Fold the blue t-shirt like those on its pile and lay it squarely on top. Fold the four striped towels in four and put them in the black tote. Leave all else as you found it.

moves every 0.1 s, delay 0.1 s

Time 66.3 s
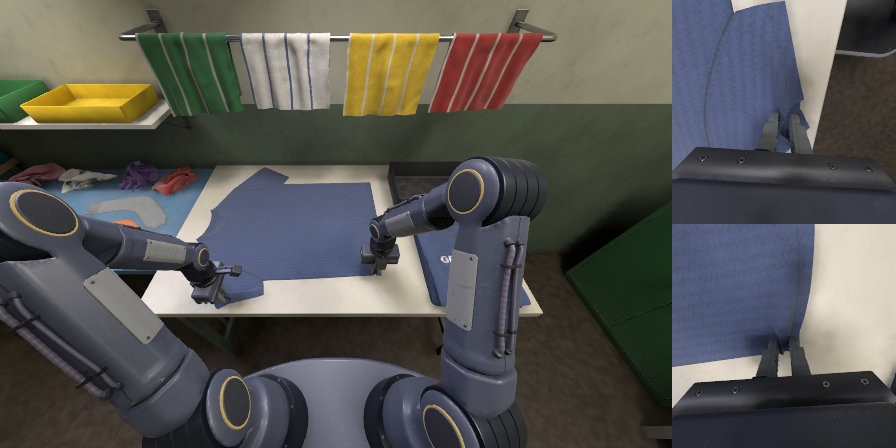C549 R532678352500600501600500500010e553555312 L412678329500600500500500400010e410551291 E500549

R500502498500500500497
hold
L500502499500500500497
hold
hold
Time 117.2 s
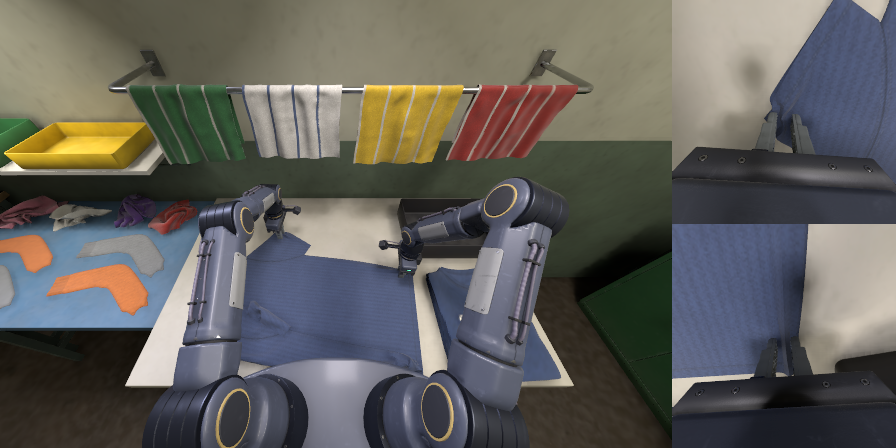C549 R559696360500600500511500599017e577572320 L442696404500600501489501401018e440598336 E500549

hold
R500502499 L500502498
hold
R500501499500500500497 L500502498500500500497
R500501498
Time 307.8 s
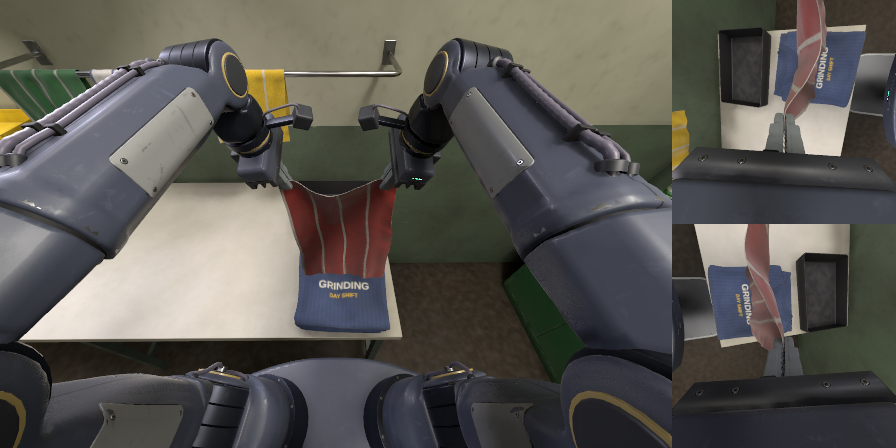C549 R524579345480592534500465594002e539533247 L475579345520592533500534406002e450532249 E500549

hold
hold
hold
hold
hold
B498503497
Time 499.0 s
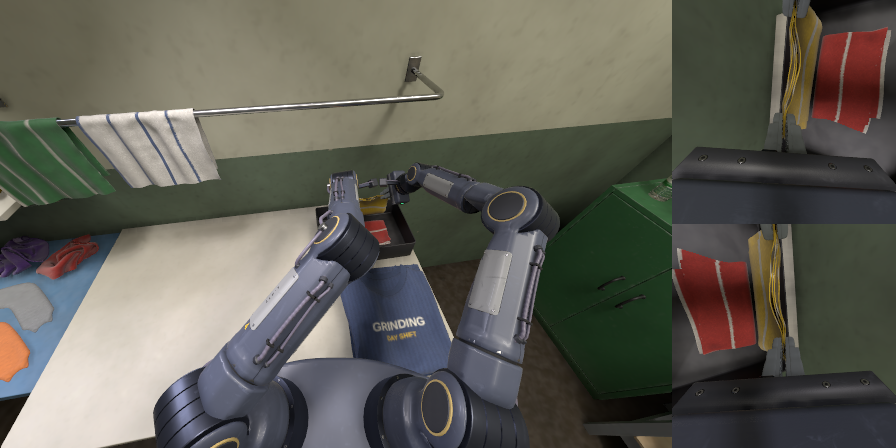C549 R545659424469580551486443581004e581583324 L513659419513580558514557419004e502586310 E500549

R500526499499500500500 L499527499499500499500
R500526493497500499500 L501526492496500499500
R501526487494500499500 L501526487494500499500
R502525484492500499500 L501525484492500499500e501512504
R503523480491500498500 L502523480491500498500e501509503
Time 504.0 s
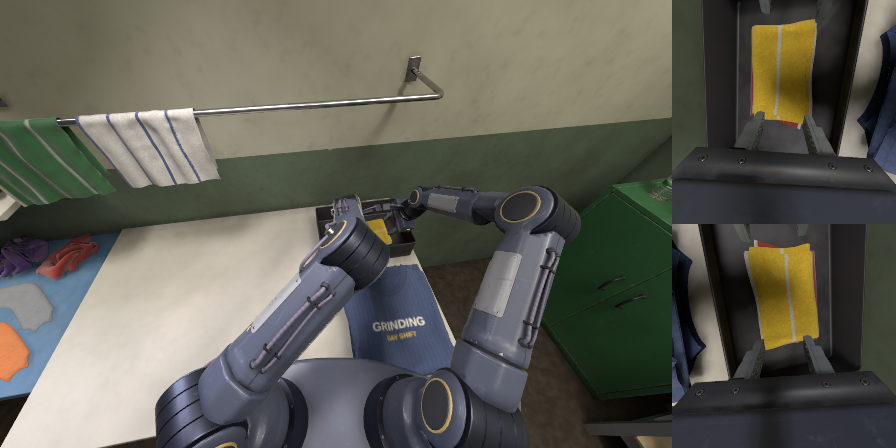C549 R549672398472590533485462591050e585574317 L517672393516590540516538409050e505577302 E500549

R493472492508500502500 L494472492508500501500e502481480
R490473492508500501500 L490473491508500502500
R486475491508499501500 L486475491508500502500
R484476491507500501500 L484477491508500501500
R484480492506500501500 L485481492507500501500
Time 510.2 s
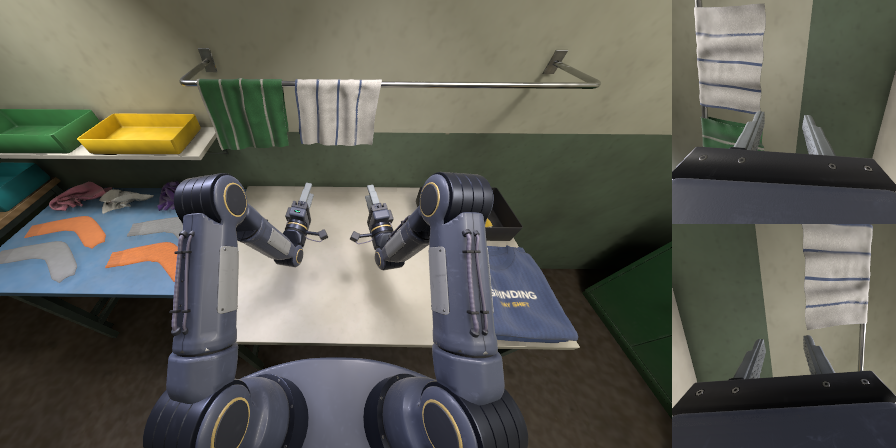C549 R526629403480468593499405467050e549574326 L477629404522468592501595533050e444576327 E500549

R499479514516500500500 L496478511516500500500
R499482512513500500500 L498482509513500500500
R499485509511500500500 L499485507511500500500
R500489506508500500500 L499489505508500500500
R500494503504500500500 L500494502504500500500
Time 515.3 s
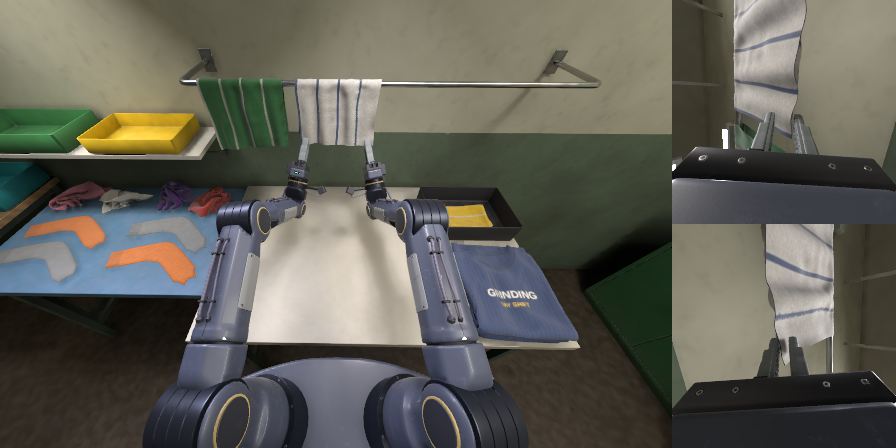C549 R525604434480427566499433426008e545596335 L475604434521427565501567574024e449597335 E500549

R500499498500500500497 L500499499
L500499498500500500496
R500499499500500500497
L500499499501500500496
L500499499
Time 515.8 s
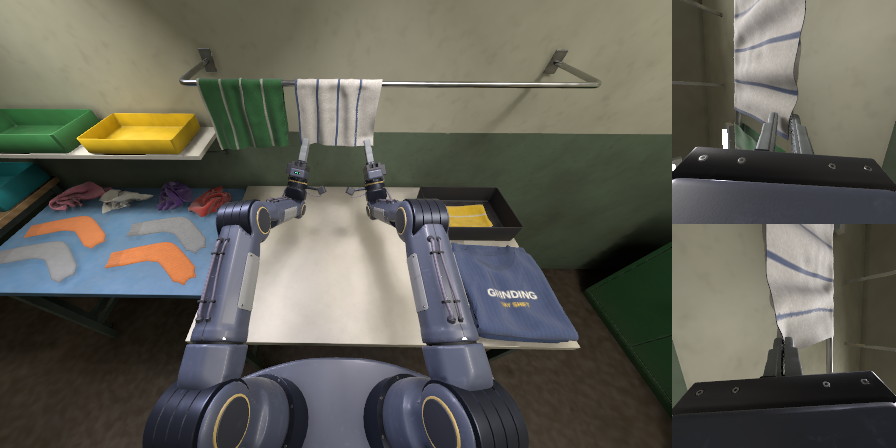C549 R525604433480427566499433426002e545596335 L475604434521427565501567574012e449598335 E500549

R500499499501500500505 L500499499500500500497
L500499498
R500499498 L500499498500500500497
hold
L500499499500500500497
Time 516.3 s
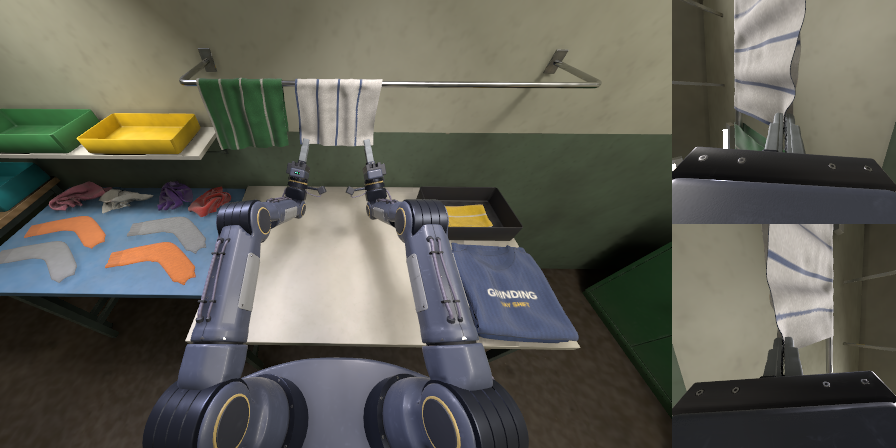C549 R525604433480427565499434425002e545596335 L475604434521427565501567575002e449598335 E500549

hold
L500499498
L500499498500500500505
hold
hold
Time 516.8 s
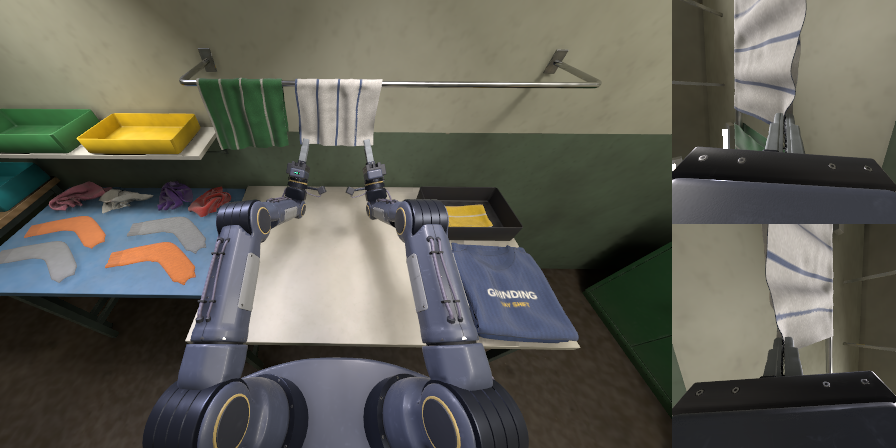C549 R524604433480427565499434425002e545596335 L475604434521427565501567574002e449598335 E500549

hold
hold
hold
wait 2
Le513502501
Le522501500
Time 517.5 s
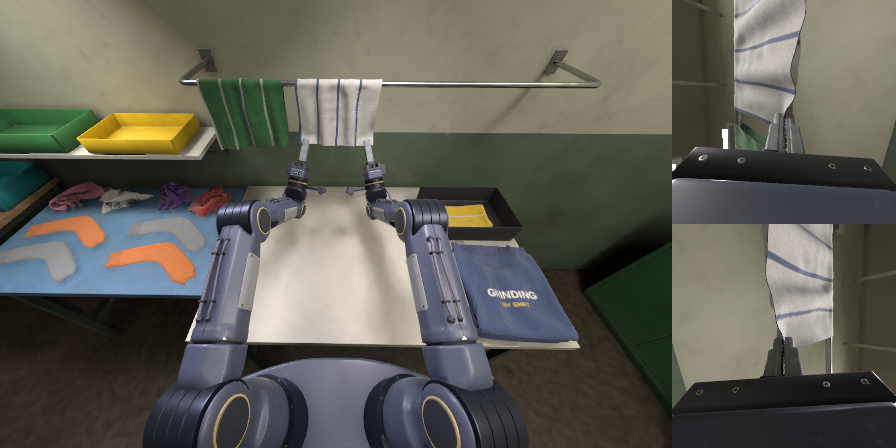C549 R524604433480427565499434425002e545596335 L474604435521427565501567574002e452597335 E500549

Le524502499
Le523504499
Le522504498
Le522506498
Le523509498
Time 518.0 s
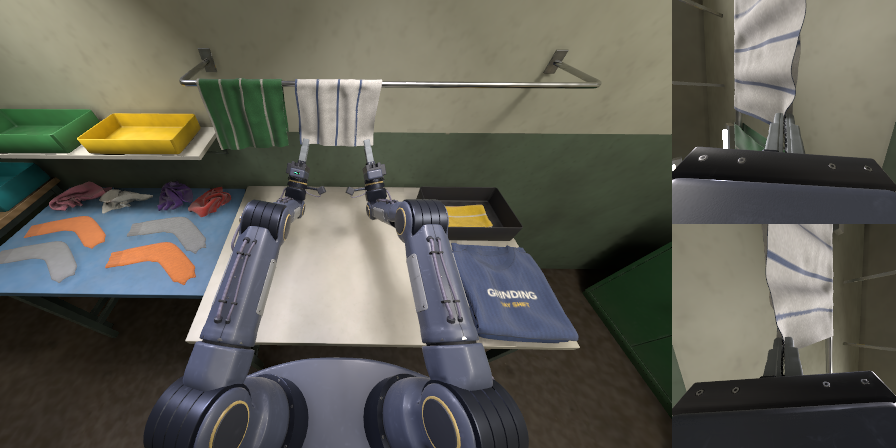C549 R524604433480427565499434425002e545596335 L474604435522427565501567574002e464598334 E500549

Le521510498
Le515508498
Re487502499 L500498499
Re478502498
Re476504498
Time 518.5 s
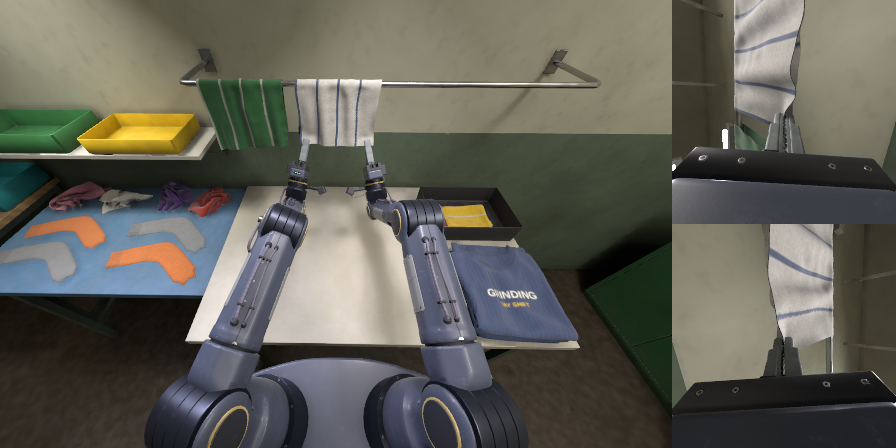C549 R524604433480427565499433425002e540596335 L475604435521427565501567574002e470600333 E500549

Re478505498
Re479506497
Re479508497 L500499498
R500499498499500500500e478507496 L500499497
R500497492497500500500 L500496492497500500500
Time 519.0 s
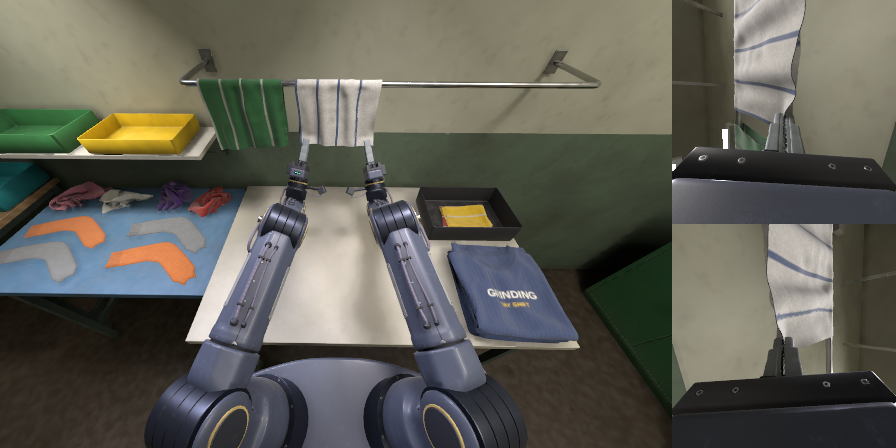C549 R525604433480427566499433426002e528598333 L475604434521427565501567574002e471600333 E500549

R500493486494501500500 L499493485494500500500e503472492
R500489478490501500500 L500489477491500501500
R499488473488500500500 L500488473488500501500
R500487471487499500500 L499488470487500500500
R500488472487500500500 L499489471487500500500
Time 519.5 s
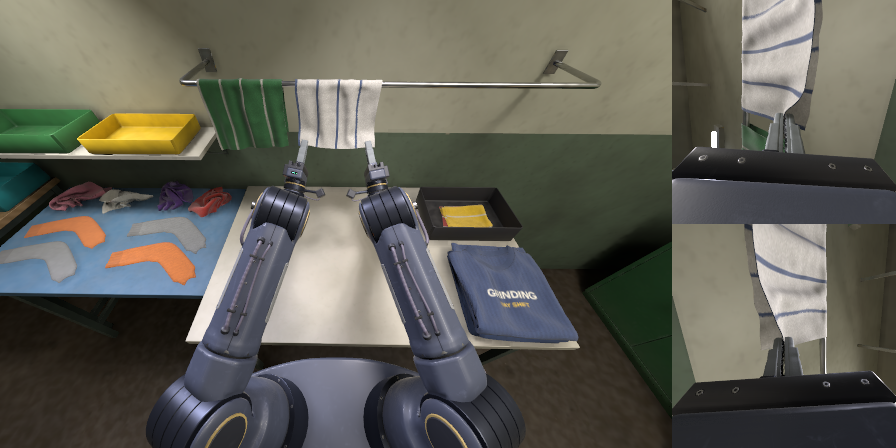C549 R525599422480441578499420439002e523577323 L474599423521441578500579561002e474577324 E500549

R500489472487500500500 L499489472487500500500
R500490471487500500500 L499488471487500500500
R500490471487500500500 L499489471487500500500
R500489470487500500500 L499490470487500500500
R500489469487500500500 L499490469487500500500
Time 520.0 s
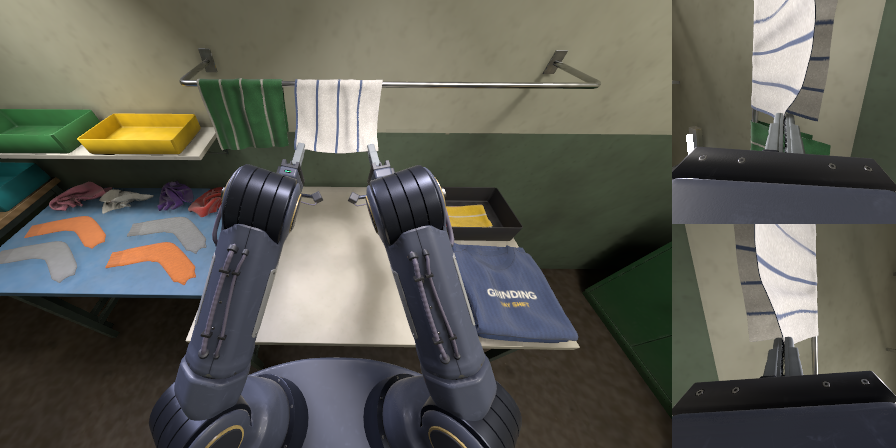C549 R525594407480462590499408461002e524555306 L474594407521461590500592539002e473555307 E500549

R500490469486500500500 L500490469486500500500
R500490470486500500500 L500490470486500500500
R500490470486500500500 L499490471486500501500
R499491471486499500500 L499491471486500501500
R500491472485500500500 L499492472485501500500
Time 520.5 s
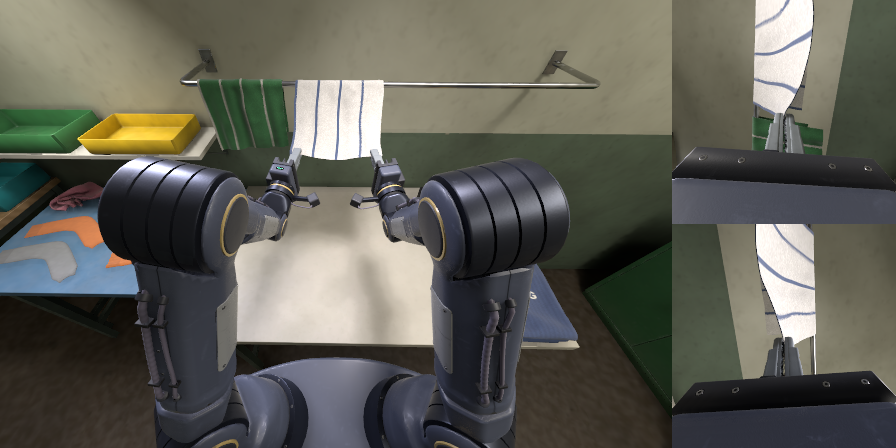C549 R525589391480487597499401486002e535538282 L474589392522486597499599514002e462538283 E500549

R501491473485500500500 L499492473485500500500
R500491475485500500500 L499491475485500500500
R501492476485500500500e533493458 L499491476484500500500
R501492477485500500500e529497461 L498492477484500500500
R500493479486500500500e524500468 L499493479486500500500
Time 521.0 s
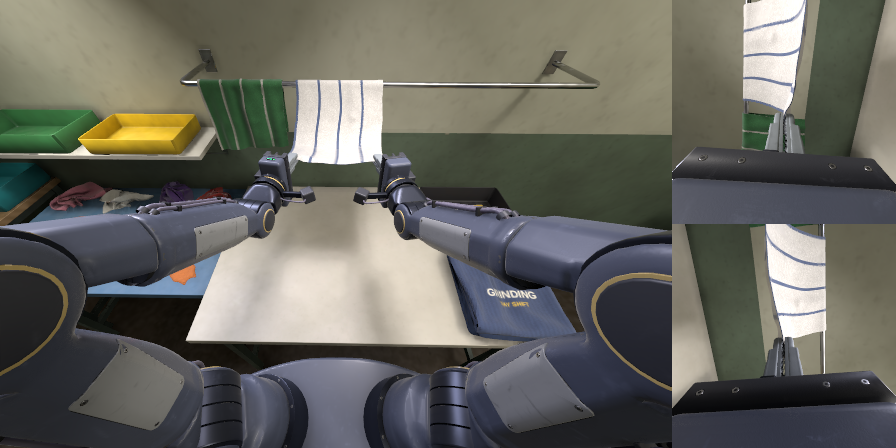C549 R525585378480514597499401515002e554532258 L473585378522514597500599485002e441533259 E500549

R499495481487500500500e513501472 L500495481487500500500
R499496482487500500500e496500473 L501497482487500500500
R499495480486500501500 L501496481486500500500
R499495479485500501500 L500494480486500500500
R500496479485500500500 L500495479485500500500e533502473
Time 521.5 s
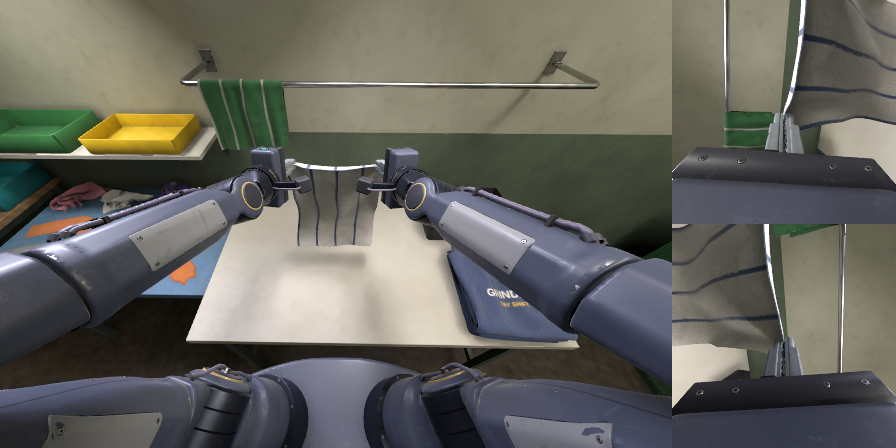C549 R525583368480539590500408540002e551533243 L473583368522538590500592461002e444533244 E500549

R500498481485500500500 L500498480485500500500e535503479
R500501482484500500500 L501500481485500501500e530504486
R500502482484500500500e476504492 L500502482484500501500e523503492
R500502482484500500500 L499503482484500500500e518502497
R500502482484500500500 L499502482484500500500e515501500
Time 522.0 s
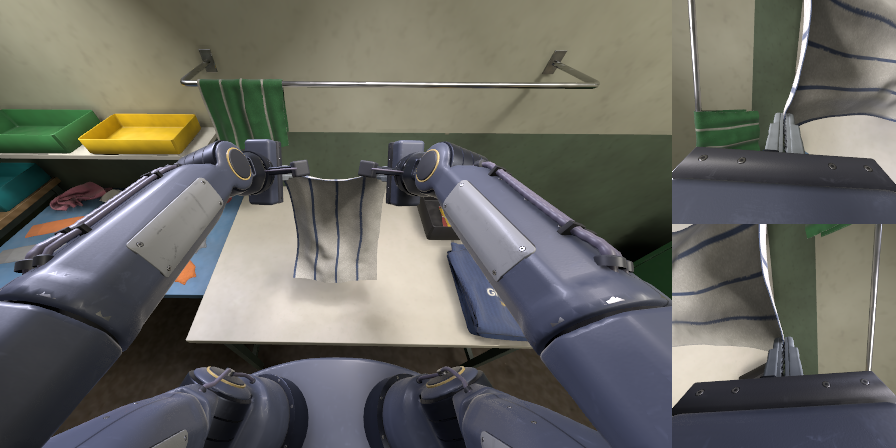C549 R525583358479563575501423564002e538535236 L473583358522562575499577436002e458534237 E500549

R500502483485500500500 L500502483484500500500e511501503
R501502484484500500500 L499502484484500500500e508501506
R500502485484500500500 L499502484485500500500
R500502485485500500500 L500502485485500500500
R500502484485500500500 L500502485484501500500
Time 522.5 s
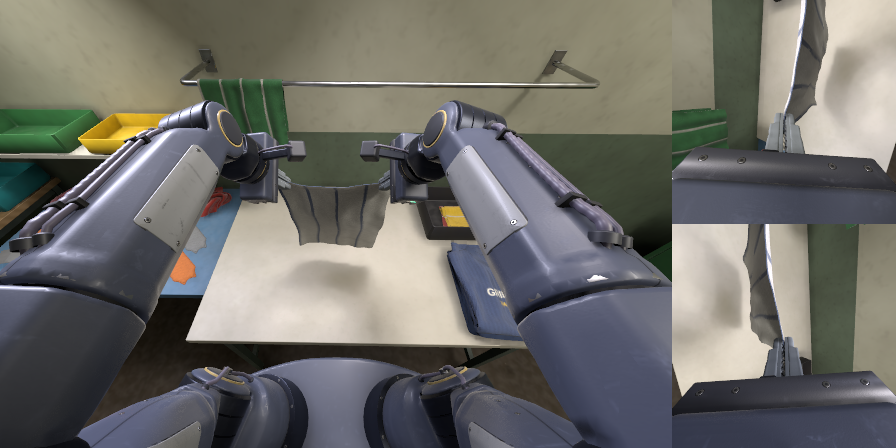C549 R525584349480582554501445583002e535535239 L473584350521581554499556417002e462534240 E500549

R500501486485500500500 L500501486485501500500
R499501489487500500500 L500501489487500500500e495497512
R499501491490500500500e507497511 L500501491490500500500
R500500493493500500500e508497508 L500500493493500501500
R501499495495500500500e503499506 L501499495495500500500
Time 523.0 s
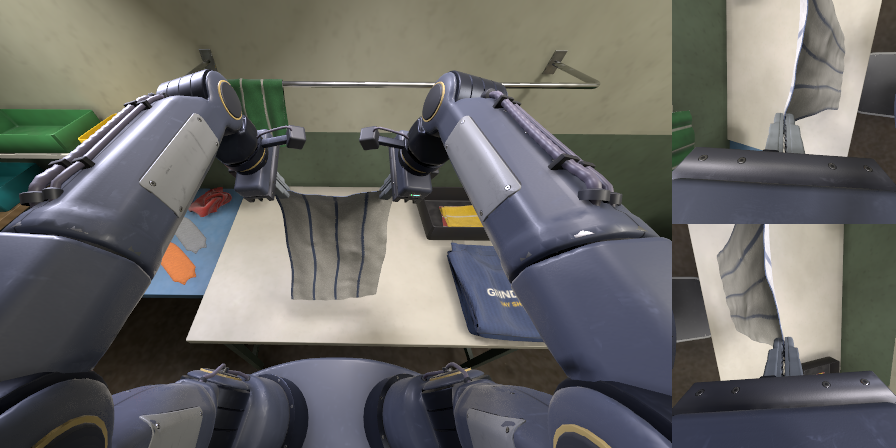C549 R524585344480591535501464593002e537533245 L472584344521591535499537407002e461533245 E500549

Re500500503
hold
hold
hold
R500500499 L500500499
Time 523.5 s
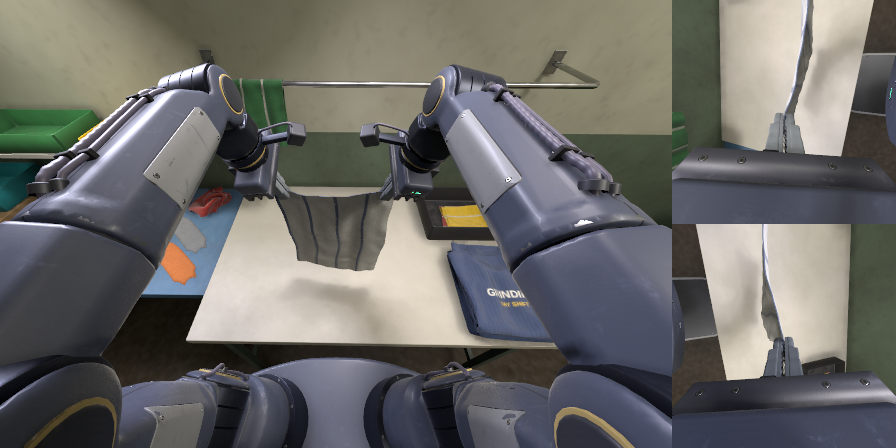C549 R525584344480592533501466594002e537533246 L473584344522592533499534406002e461533246 E500549

B500501497
B499503490
B498506480
B497509472
B497511464
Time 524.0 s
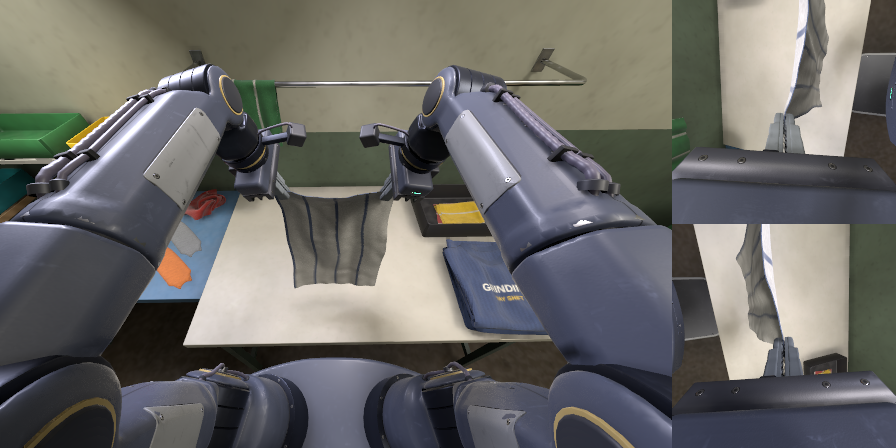C549 R524585344480592533501466594002e537533246 L473585344522592533499534406002e461533246 E500549

B496514455
B496516448
B495518442
B495520436
B495521431
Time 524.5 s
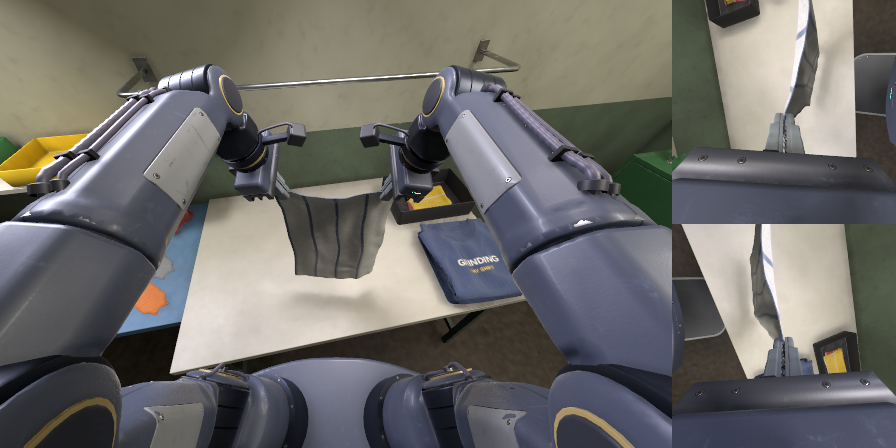C549 R525585344480592533501466594002e537533246 L473585344522592533499534406002e461533246 E500549

B494523425
B494524421
B494524421
B494525420
B494525418
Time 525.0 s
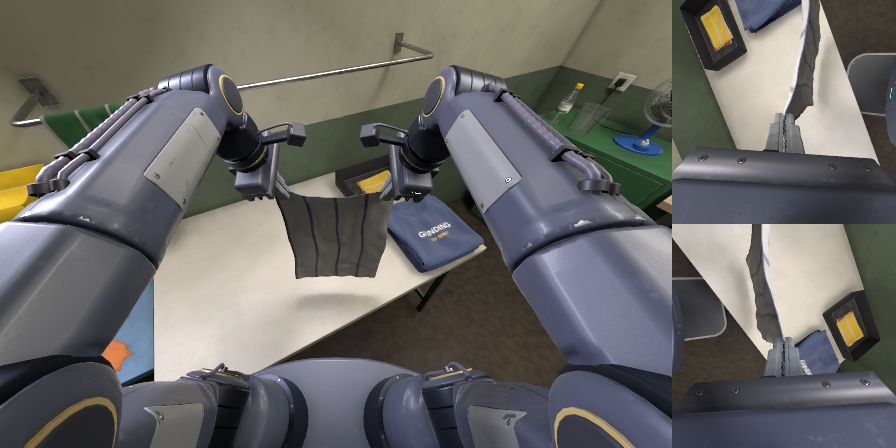C549 R524585344480592533501466594002e537533246 L473585344522592533499534406002e461533246 E500549

B494525418
B494525420
B494524422
B494522428
B494521431
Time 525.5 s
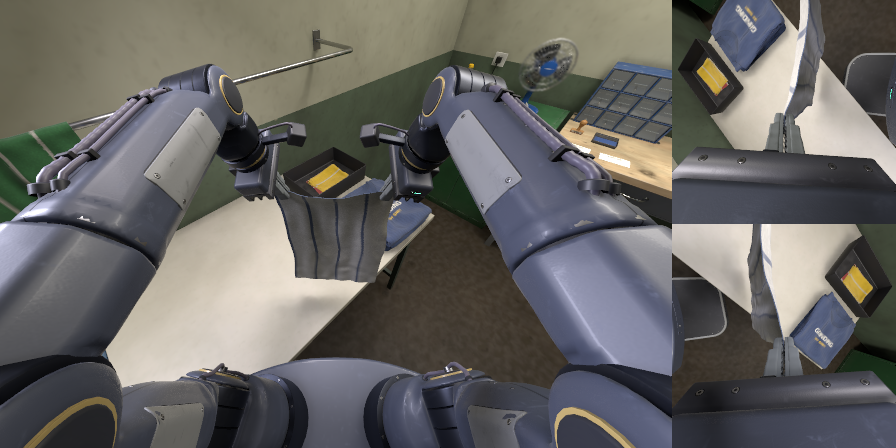C549 R525585344480592533501466594002e537533246 L473585344522592533499534406002e461533246 E500549

B495520436
B496518441
B496516449
B496513456
B497511463
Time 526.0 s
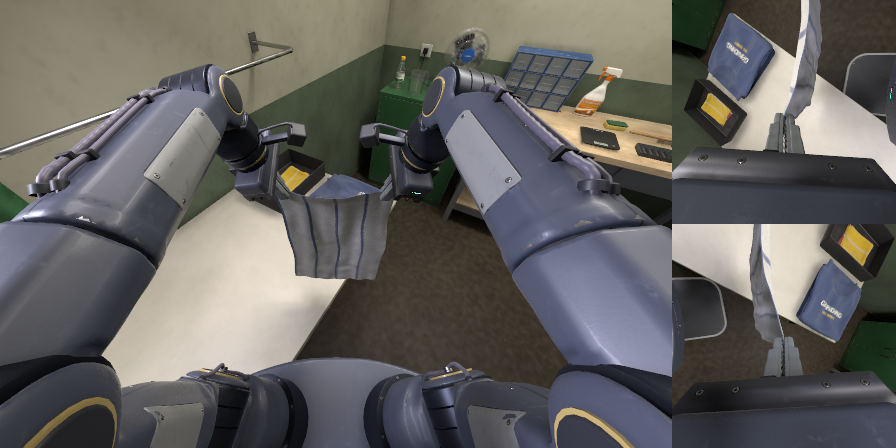C549 R525585344480592533501466594002e537533246 L473585344522592533499534406002e461533246 E500549

B498508472
B498506481
B499503490
hold
hold
